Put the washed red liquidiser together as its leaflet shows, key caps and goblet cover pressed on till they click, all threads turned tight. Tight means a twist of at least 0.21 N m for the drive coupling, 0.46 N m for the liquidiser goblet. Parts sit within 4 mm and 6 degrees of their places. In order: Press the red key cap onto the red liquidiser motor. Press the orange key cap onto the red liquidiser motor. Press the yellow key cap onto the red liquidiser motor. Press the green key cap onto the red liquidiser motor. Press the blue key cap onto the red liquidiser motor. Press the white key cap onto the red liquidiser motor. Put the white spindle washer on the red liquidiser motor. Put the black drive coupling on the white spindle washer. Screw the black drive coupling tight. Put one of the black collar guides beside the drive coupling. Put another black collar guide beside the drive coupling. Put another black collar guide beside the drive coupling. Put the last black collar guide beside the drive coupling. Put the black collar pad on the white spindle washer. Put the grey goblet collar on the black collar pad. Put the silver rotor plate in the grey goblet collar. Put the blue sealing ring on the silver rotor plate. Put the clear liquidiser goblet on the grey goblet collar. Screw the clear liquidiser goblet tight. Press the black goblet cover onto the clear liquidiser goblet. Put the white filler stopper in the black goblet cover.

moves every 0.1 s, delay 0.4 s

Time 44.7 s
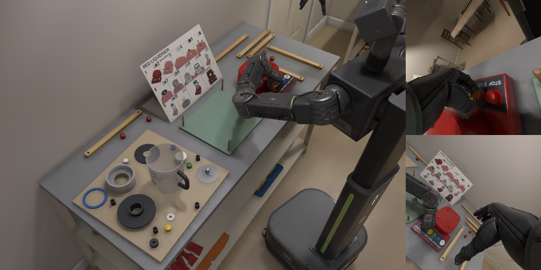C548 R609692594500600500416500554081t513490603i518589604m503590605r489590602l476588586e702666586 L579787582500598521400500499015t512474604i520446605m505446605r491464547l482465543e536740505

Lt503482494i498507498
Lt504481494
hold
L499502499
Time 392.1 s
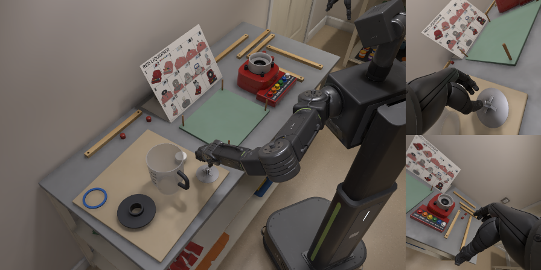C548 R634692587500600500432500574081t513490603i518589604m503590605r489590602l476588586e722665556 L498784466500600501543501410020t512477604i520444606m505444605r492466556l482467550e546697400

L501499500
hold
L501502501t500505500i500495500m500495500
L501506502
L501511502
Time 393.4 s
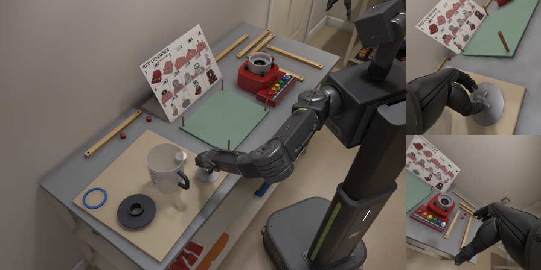C548 R633692587500600500432500574081t513490603i518589604m503590605r489590602l476588586e722665556 L497792466500600500543500410030t512482604i520439606m505439605r492466556l482467550e542699402

hold
hold
hold
L501499501
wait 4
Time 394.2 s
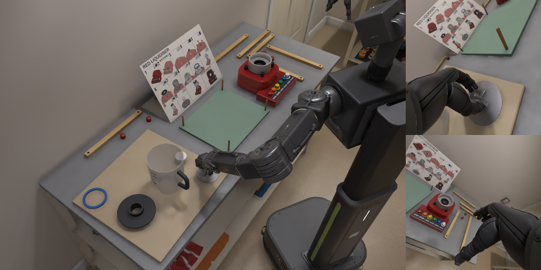C548 R633692587500600500432500574081t513490603i518589604m503590605r489590602l476588586e722665556 L497794466500600500543500410030t512482604i520439606m505439605r492466556l482467550e541700402

Lt500494500i500507500m500506500
Lt500489500i500512500m500511500
Lt500497500i500502500m500501500
Lt501493499i500504499m500503499r500500499l500500499
Lt501489497i499504498m500503498r500500497l500500498
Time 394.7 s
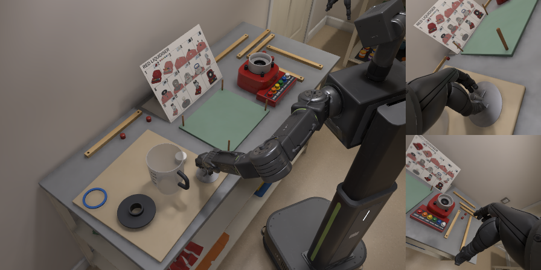C548 R633692587500600500432500574081t513490603i518589604m503590605r489590602l476588586e722665556 L497794467500600500543500410030t512482604i520439606m505439605r492466556l482467550e541700403

L501500500t501487496i499507498m500507498l501500498
Ll501500498
Lt500493498r500500498l501500498
L501495499r500500498
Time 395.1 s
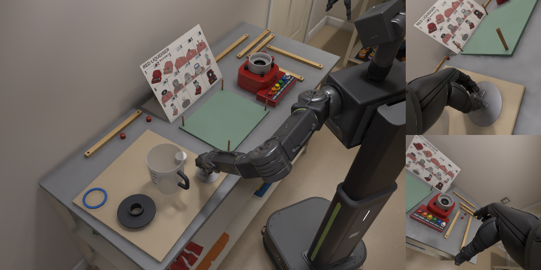C548 R633692587500600500432500574081t513490603i518589604m503590605r489590602l476588586e722665556 L497794467500600500543500410017t512476604i520446606m505445605r492466556l482467550e541700403

L501488499m500505498r500500498l500500498
L501482502r500500498l500500498
L502481508500501500500
L503480519500503500500m500506498r500500498l500500498
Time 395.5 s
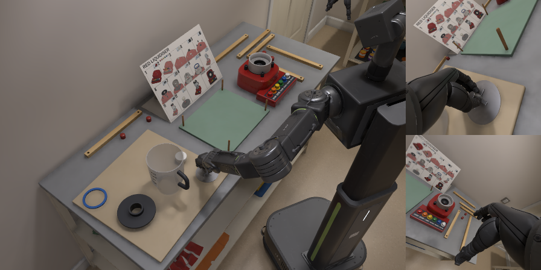C548 R633692587500600500432500574081t513490603i518589604m503590605r489590602l476588586e722665556 L498794467500600500543500410009t513471603i519451604m505447605r492466553l483467547e541700403

L504480534500506500500t500491497i500503499r500499498
L505479548500508500500l500499499
L505478559500509500500m499507497r500499499l500499499
L507477565500509500500r500499499e471499527
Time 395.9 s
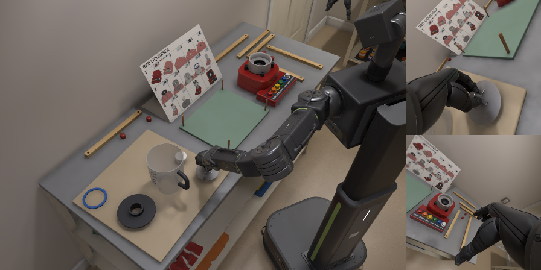C548 R633692587500600500432500574081t513490603i518589604m503590605r489590602l476588586e722665556 L497790467500600500543500410009t513471604i519451604m505447605r492467550l482467545e542697402

L508476567500509500500
L511475567501509501500
L513475566501508501500
L516475566501506501500
